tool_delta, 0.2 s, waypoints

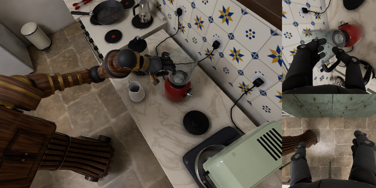R -389 533 -409, 36 90 25, 58 0 -81, 126, tips 0 -75 145, 23 74 147, 0 74 147, -23 74 147. L 46 636 395, 69 71 17, -69 71 -12, 22, tips 0 18 145, 23 -16 147, 0 -22 148, -23 -16 147. Camera 968, -12 91 41, 99 13 0

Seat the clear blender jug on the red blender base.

R500498499500500500500 L495499502499511511483t500500500i500494501m500510497r500501500
